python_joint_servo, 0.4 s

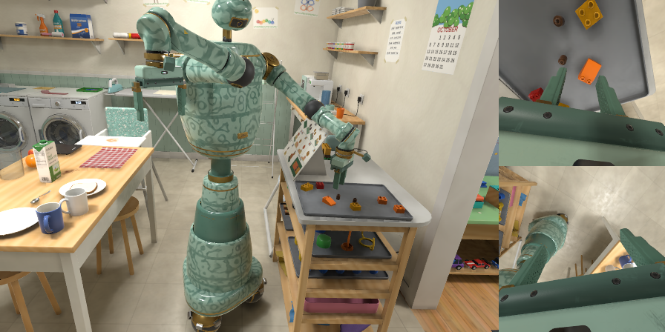R joints 93 -9 67 106 24 145 23, 336 -485 422, 0 0 -100, 0 -100 0, 110. L joints 55 17 -57 61 84 -108 -105, 536 174 93, -1 2 -100, 12 -99 -2, 46. Torso joints 464. Base. Camera 1076 -896 610, -65 66 -37, 70 71 5
right.servo_j([1.630, -0.165, 1.176, 1.859, 0.423, 2.537, 0.405])
right.gripper.move(0.110)
left.servo_j([0.961, 0.301, -0.999, 1.058, 1.466, -1.882, -1.835])
left.gripper.move(0.046)
torso.move(0.464)
base.move(0.000, 0.000, 0.000)

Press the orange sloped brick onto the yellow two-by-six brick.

right.servo_j([1.630, -0.164, 1.177, 1.858, 0.423, 2.537, 0.405])
left.servo_j([0.910, 0.281, -1.037, 1.075, 1.414, -1.811, -2.074])
